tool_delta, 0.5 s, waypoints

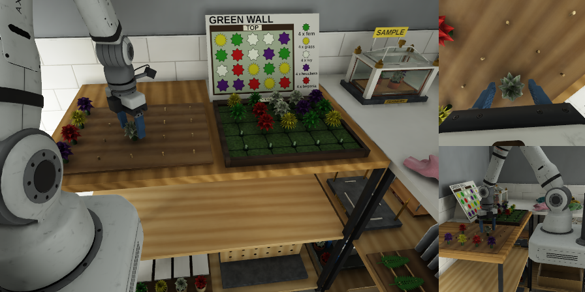R -242 450 642, 0 100 0, 79 0 -62, 67. Base. Camera 499, 1 62 78, 100 -2 0

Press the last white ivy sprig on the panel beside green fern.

R500500505500501500474 B500500500
